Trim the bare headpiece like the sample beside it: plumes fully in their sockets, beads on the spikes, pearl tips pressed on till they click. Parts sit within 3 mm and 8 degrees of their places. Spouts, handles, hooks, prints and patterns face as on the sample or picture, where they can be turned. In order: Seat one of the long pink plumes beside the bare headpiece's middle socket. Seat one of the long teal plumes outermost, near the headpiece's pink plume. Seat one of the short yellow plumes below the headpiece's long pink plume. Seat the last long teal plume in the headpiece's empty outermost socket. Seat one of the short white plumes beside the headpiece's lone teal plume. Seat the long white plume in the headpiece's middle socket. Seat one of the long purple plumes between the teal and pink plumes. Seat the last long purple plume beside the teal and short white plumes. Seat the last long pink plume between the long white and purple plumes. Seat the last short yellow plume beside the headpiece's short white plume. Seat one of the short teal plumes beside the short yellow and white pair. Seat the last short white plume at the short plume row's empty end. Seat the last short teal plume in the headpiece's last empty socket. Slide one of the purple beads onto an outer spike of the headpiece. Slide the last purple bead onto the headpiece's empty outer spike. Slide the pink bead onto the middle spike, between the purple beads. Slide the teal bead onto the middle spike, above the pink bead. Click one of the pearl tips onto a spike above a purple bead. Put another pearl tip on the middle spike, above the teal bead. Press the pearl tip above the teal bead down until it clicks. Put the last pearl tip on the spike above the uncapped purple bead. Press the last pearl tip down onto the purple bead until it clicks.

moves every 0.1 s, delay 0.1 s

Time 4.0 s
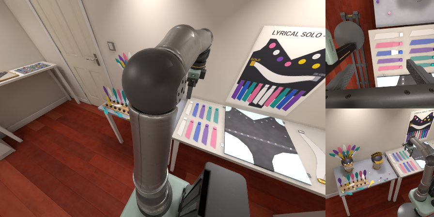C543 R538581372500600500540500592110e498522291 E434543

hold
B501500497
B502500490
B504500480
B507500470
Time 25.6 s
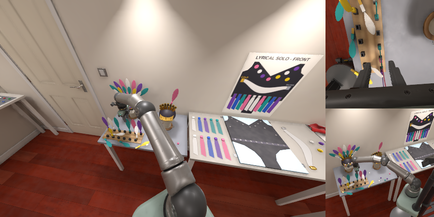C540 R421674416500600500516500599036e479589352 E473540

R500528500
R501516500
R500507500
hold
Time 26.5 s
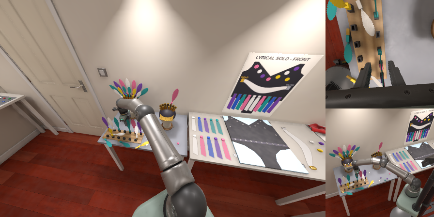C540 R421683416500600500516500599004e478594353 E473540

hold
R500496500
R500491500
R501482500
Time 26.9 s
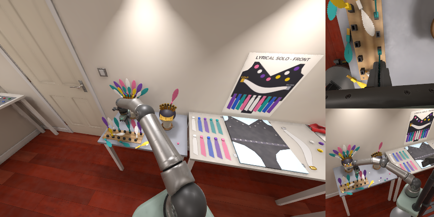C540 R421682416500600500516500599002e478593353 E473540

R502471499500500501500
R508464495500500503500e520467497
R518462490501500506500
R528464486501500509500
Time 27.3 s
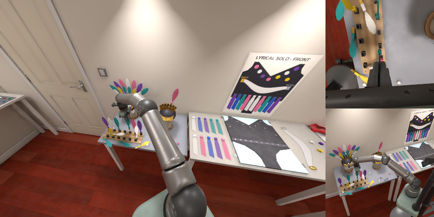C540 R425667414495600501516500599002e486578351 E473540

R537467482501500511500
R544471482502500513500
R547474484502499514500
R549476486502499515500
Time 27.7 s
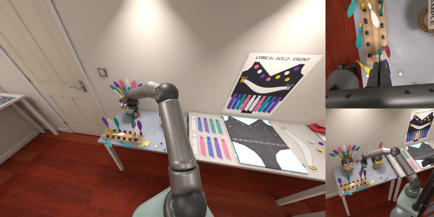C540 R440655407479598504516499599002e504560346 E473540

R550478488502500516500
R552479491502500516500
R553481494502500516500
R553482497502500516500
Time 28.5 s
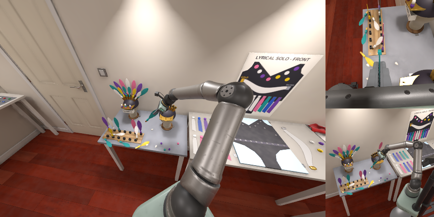C540 R489637403436576510515500599002e567552326 E473540

R557487510501500508500
R556488512501500505500
R555490515
R555491518
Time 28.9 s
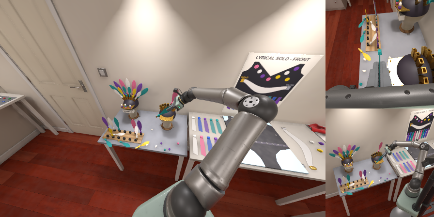C540 R511632407430570511515500599002e579558321 E473540

R554492520
R554494524
R552495528
R548497532
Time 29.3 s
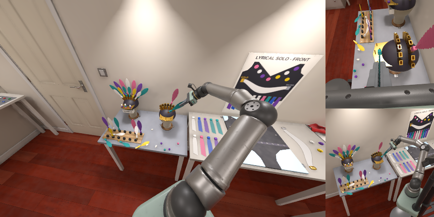C540 R538628419430570511515500599002e584567324 E473540

R544499536
R536503538
R524507538
R512508531
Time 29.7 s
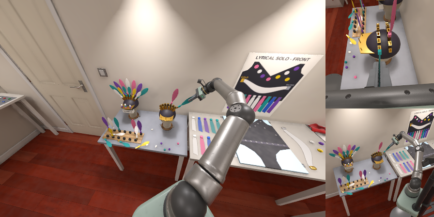C540 R553628433430570511515500599002e582578335 E473540

R502508521
R499505511
hold
R499500501
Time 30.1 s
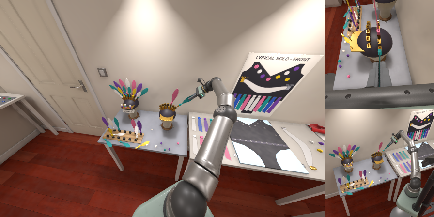C540 R555631441430571511515500599002e575589346 E473540

hold
hold
hold
R498503500
R495505500
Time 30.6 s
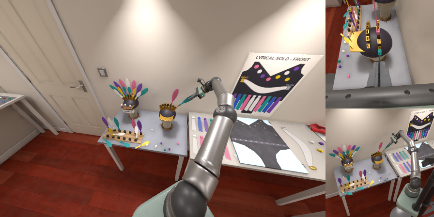C540 R555631441430571511515500599002e575589346 E473540

R493507501
R492508501
R490510502
R488511502
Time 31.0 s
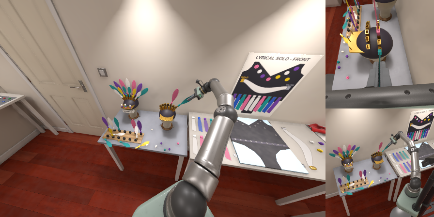C540 R552634441430571511515500599002e575589346 E473540

R488512502
R489511502
hold
hold
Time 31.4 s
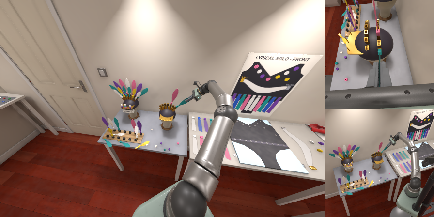C540 R549637442430571511516500599002e575589346 E473540

R495504501
R497503501
R498501501
R499500500500500500518
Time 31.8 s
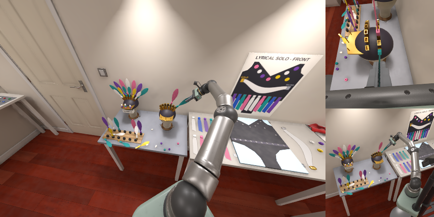C540 R549637442430571511515500599002e575589346 E473540

R499500500
hold
hold
R501499500
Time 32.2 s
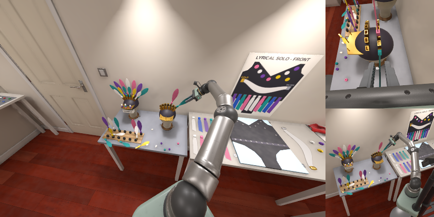C540 R549637441430571511516500599020e575589346 E473540

R504496499501501500500
R509491499502503500500
R518482497504505499500
R525474495506506499500
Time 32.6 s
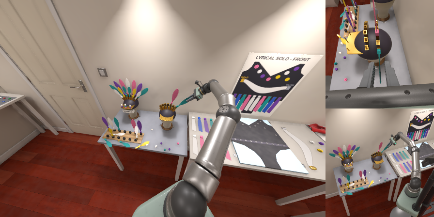C540 R553633441431571516520496598020e578585342 E473540

R526471493506506499500
R520474493505505499500
R504481492
R489489491500500499500
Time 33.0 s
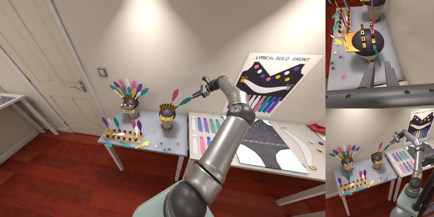C540 R561622438433570526526489596020e583577334 E473540

R471497489499500498500e500481487
R457503488499500497516e498478486
R449508487499499497500
R445511488498499497500
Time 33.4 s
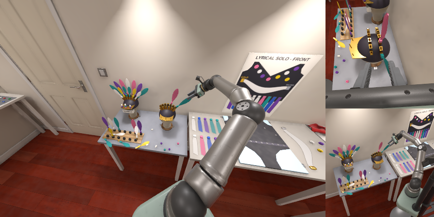C540 R544623433436573525525489596036e581568328 E473540

R444513488498499496500
R444513488498499496500
R445514489498500496500
R445515490498500496500
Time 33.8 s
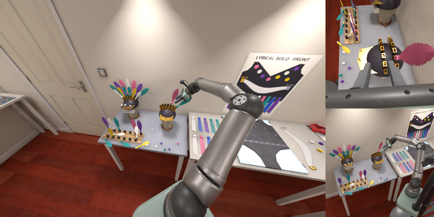C540 R519629427440577522524491597036e573560329 E473540

R445515490498499495500
R446515490498499495500
R446515490498499495500
R445516490498499495500
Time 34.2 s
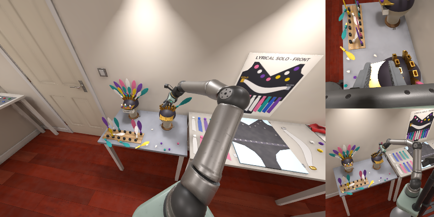C540 R495635422446582519522492597036e560555334 E473540

R445516491498499495500
R446517491498499495500
R446517491498499495500
R446517490498499494500
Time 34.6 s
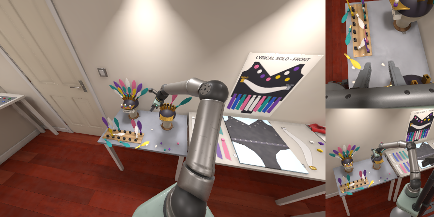C540 R471643418452586515520494598036e543554340 E473540

R446517491498499494500
R446517491498500495500
R446517491497500495500
R446517490498499495500
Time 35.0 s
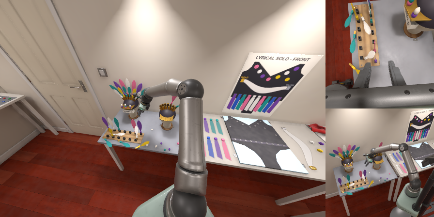C540 R450650414459590512519495598036e528555344 E473540

R446518491498499495500
R447518491498499496500
R446519491498499496500
R446520491498499496500
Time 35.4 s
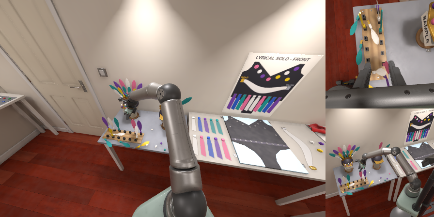C540 R423659410466594508517498599036e502564349 E473540

R446520491499500496500
R447520492499500496500
R447521491499499497500
R449523492499499497500
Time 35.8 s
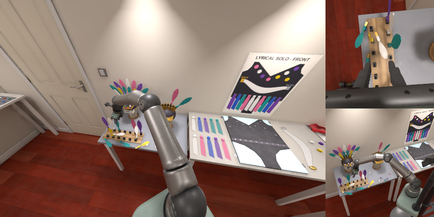C540 R399668406471596505516499599036e481579349 E473540

R456524493499500498500
R464525494499500498500
R479527497
R491528499
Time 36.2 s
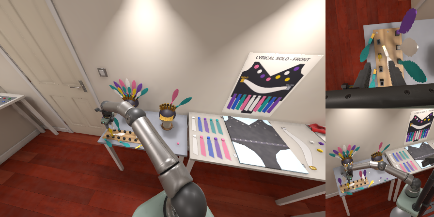C540 R384679403475597503515500599036e466597346 E473540

R498522501
R499515501
R500508500
hold
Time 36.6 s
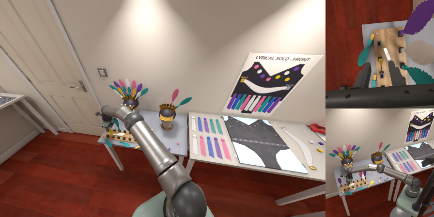C540 R383687403474597504515500599036e465602346 E473540

hold
hold
R500500500500500500464
hold
hold
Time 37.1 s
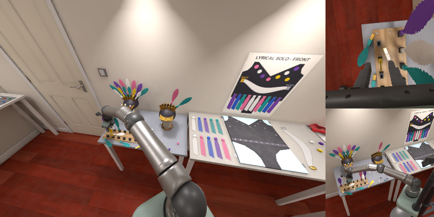C540 R383686403474597504515500599022e465602346 E473540

hold
R500499500
R500494500
R500487500
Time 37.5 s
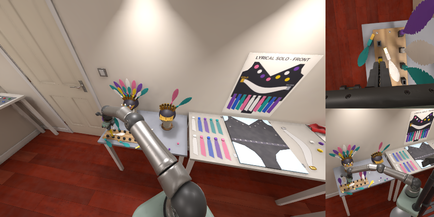C540 R383686403474597504515500599001e465601346 E473540

R502476500
R505467500500500501500
R515461499e522463503
R526461498500500502500
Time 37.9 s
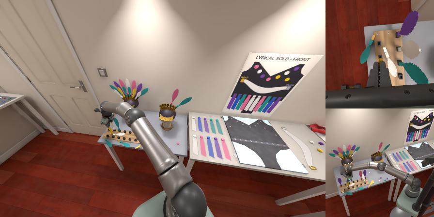C540 R386672403474596504515500599001e470590347 E473540

R538463498501500503500
R546466498501500503500
R550470499500500503500
R552474500500500503500
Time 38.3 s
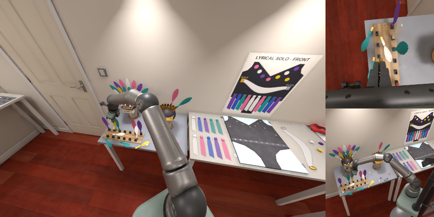C540 R405657402469595505516499599001e489568346 E473540

R553476501500500504500
R554476503500500504500
R554478505500500504500
R553480505500500504500
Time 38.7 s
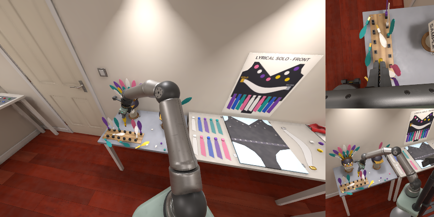C540 R426648403464593506516500599001e505557344 E473540

R554481506500500505500
R555482507500500505500
R555482508501500504500
R554482508501499504500
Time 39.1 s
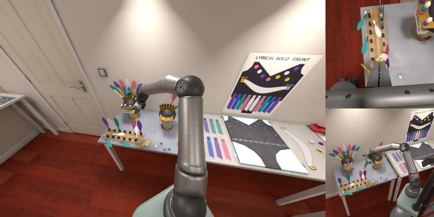C540 R450639406457590507516500599001e525550339 E473540

R555483509500499505500
R556484512500500505500e541502490
R554485512501500505500
R554485513501500504500
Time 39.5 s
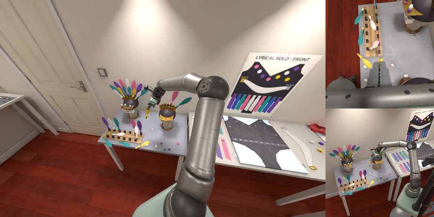C540 R477631411450586508515500599001e547548332 E473540

R555486514500500504500
R554487516500500504500
R554487518500500504500
R554487518500500504500
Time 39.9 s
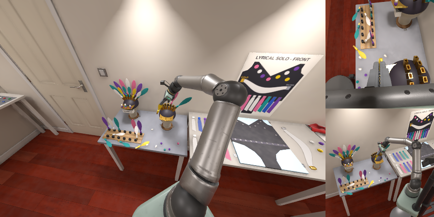C540 R502624419445583508515500599001e560552330 E473540

R554489520501500504500
R552491521501500503500
R546494523500500502500
R538497522500500502500
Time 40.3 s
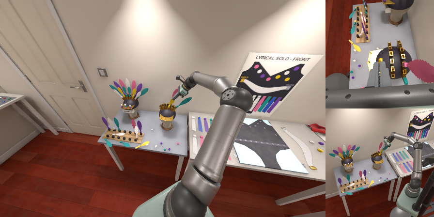C540 R522620427441580509515500599001e566557332 E473540

R524501517
R512502511
R504502506
hold
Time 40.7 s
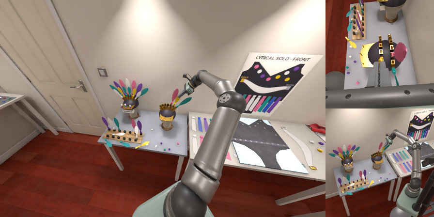C540 R531621433440579509515500599001e568566338 E473540

hold
hold
R499503500501501501500
R498506500
R498508500
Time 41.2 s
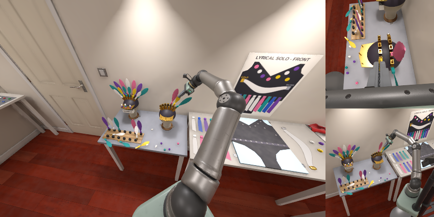C540 R531622433439579510516500599001e569566337 E473540

R496511501500500501500
R494513501
R494515502
R493515502
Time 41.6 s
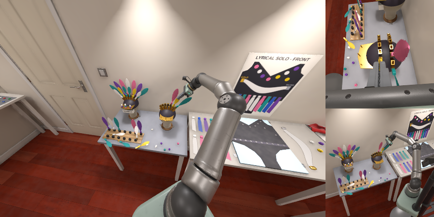C540 R530626434438578510516500599001e569568339 E473540

R494513501
R496508501
R496507501
hold
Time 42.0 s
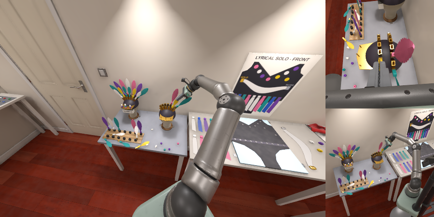C540 R529628434438578510516500599001e569568339 E473540

hold
R497505501
R498504500
R498502500
R499500500500500500519
hold
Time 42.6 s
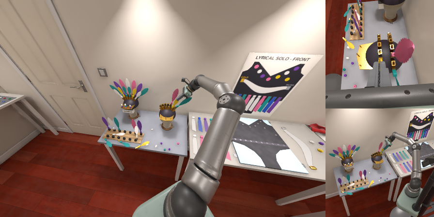C540 R529628434438578510516500599002e569568339 E473540

hold
hold
R501499500
R503494500503501499500
R504489500506503499500
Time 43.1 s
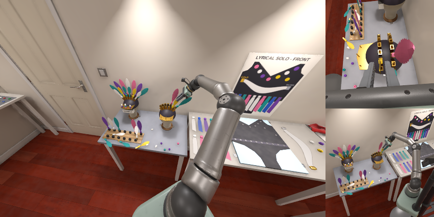C540 R529628434438578510516500599020e569568339 E473540

R504483497509504499500e509483480
R502481495510505498500
R492488491506505498500
R478497488501505499504
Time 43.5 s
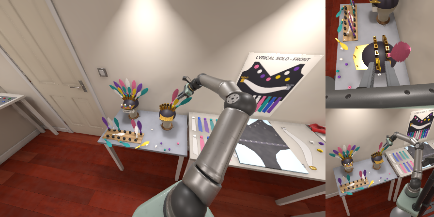C540 R530622433441577523522487597020e572561330 E473540

R464507486498507499500
R454513483497510498500
R449517483497511498500
R448520485497512499500
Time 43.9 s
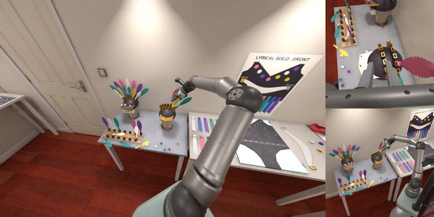C540 R516624427446579529532488594024e566551325 E473540

R449521486496514499500
R449521487496515498500
R448521489497516498500
R449522490497517499500
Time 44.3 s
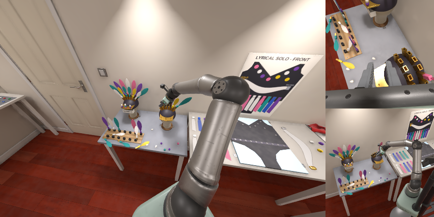C540 R490634419456582536553492584024e544541326 E473540

R450522491498517499500
R451522492498517499500e443496505
R453522493498517499500e444501504
R455522494499517500500e440504501
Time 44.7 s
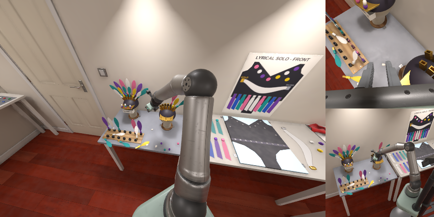C540 R468644416467584543573494568024e520540328 E473540

R455521494499517500500e436507497
R455522494499516501500e434511495
R454523496500517501500e433516492
R453524496501517500500e430521488
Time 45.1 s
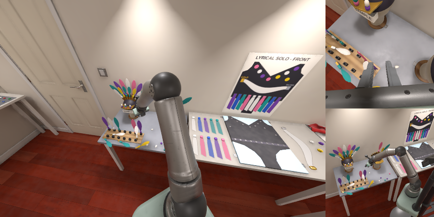C540 R449654413478584549588495548024e492545326 E473540

R452525497502517501500
R451527498502518501500
R450528498502518501500
R450530499502517502500
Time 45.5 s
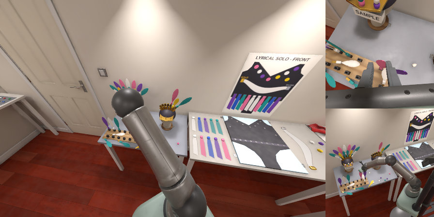C540 R431664412489583554596496526024e469555321 E473540

R452532500503516502500
R454534501503514501500
R455536501503513501500
R459539503503512502500
